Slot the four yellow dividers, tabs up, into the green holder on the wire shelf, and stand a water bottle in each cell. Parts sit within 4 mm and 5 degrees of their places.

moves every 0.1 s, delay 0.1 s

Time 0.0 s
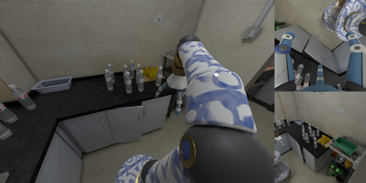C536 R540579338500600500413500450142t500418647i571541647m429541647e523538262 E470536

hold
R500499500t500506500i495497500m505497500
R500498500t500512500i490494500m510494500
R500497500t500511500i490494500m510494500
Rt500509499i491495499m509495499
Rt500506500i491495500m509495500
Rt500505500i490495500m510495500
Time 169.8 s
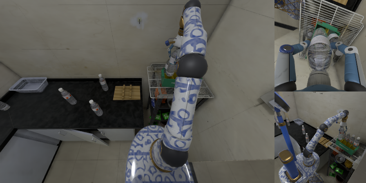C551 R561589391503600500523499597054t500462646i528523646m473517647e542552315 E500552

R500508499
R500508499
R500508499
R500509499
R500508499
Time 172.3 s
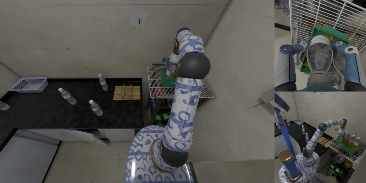C551 R561615391503600500523499597054t500462646i528523646m473517647e541549312 E500552

hold
R500499499t500507498i494495498m506496498
Rt500502499i498498499m502499499
Rt500499500i501500500m499500500
R499499500t500499500i501501500m499501500
Rt500498500i502501500m498501500
Rt500498500i502501500m498501500
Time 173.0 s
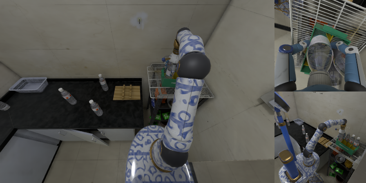C551 R561615391503600500523499597058t500460646i529524646m471518647e541549312 E500552

Rt500494500i506502500m494503500
Rt500493500i508501500m490505500
Rt500496501i508499501m492504500
hold
R500499500i503498500
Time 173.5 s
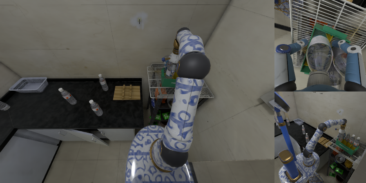C551 R561615391503600500523499597073t500454646i537525647m463522647e541549312 E500552

R500496500m499500500
R500491500
R500483500
R501475500
R501464500
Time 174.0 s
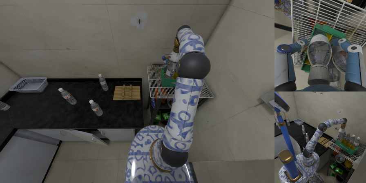C551 R561610391503600500523499597075t500454647i539523647m461523647e541549312 E500552

R500456500
R497458500500499500500
R493463501501498500500
R482472503503496500500
R470480505505495500500
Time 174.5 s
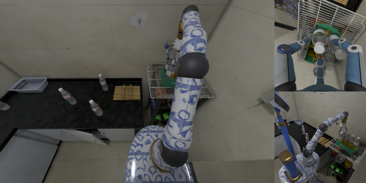C551 R560591391503600501522498598075t500454647i539523647m461523647e541551314 E500552

R458490508506494500500
R451501510506494500500
R451514513506494501500
R453523514506494501500
R457529515505495501500
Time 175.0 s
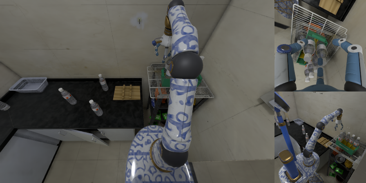C551 R539588396502599511512489599075t500454647i540523647m461523647e533548311 E500552

R459533515505495500500
R460536515505495500500
R461536515505496501500
R462535515505496501500
R462536516505496500500
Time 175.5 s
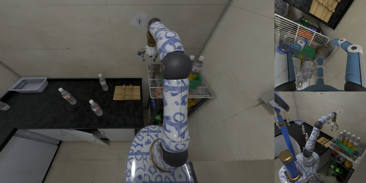C551 R517606405501598520503480598075t500454647i540523647m461523647e526549312 E500552

R461536516505496500500
R461535517505496501500
R460533517504496501500
R460532518504496500500
R459531519504496500500
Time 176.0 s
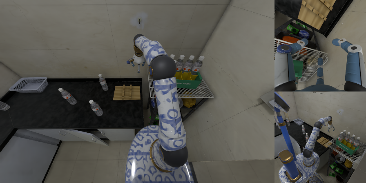C551 R494626414498596527495472596075t500454647i540523647m461523647e515558320 E500552

R459530519504496501500
R461528519504497501500
R467525518504498500500
R477517514503498500500
R485510509
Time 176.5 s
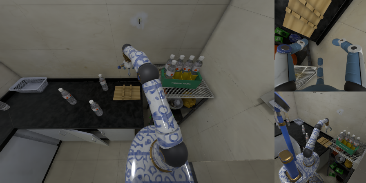C551 R474640424497594533490467594075t500454647i540523647m461523647e505574328 E500552

R494504504
hold
R500500500
hold
hold
hold
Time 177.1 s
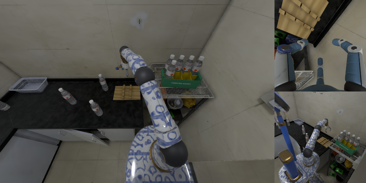C551 R471642426496594534490466593075t500454647i540523647m461523647e504576329 E500552

B500502500
B500507500
B500514500
B500522500
B500529500
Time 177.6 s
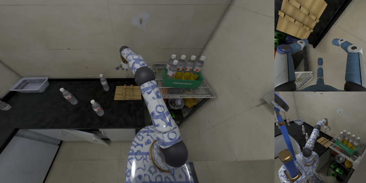C551 R471642426496594534490466593075t500454647i540523647m461523647e505576329 E500552

B500535500
B500540501
B500545501
B500549500
B500551500
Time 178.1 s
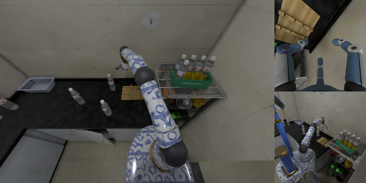C551 R471642426496594534490466593075t500454647i540523647m461523647e504576329 E500552

B500551500
R501499500 B500551500
B500550500
B500547501
B500544501
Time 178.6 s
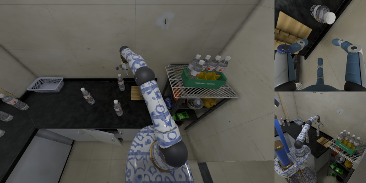C551 R471642426496594534490466593075t500454647i540523647m461523647e504576329 E500552

B500539500
B500534500
B500527500
B500520500
B500512500
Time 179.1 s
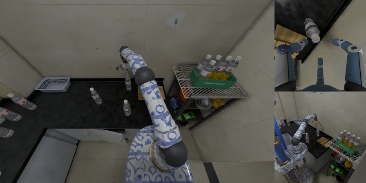C551 R471642426496594534490466593075t500454647i540523647m461523647e505576329 E500552

hold
hold
hold
hold
R500501500
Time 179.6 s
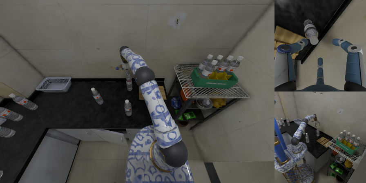C551 R471642426496594534490466593075t500454647i540523647m461523647e504576329 E500552

R502504500
R504509500
R505511500
R505511501
R503507501
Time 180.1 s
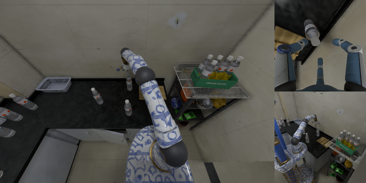C551 R473646426496594534489466593075t500454647i540523647m461523647e505576330 E500552

hold
hold
hold
hold
R501505499t500498500i502501500m497501500
R501511498
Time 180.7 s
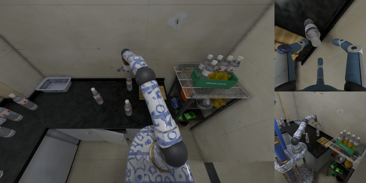C551 R473648426496594534490466593076t500454647i540523647m460523647e505576330 E500552

R502522498500501500500m498501500
R502532498
R501539498
R500539499
R500534499
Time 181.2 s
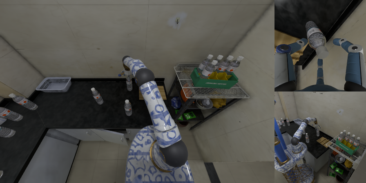C551 R474665425497594534490466594079t500452647i541524647m459524647e504581332 E500552

R500527500
R500520500
R500514500
hold
R501502499
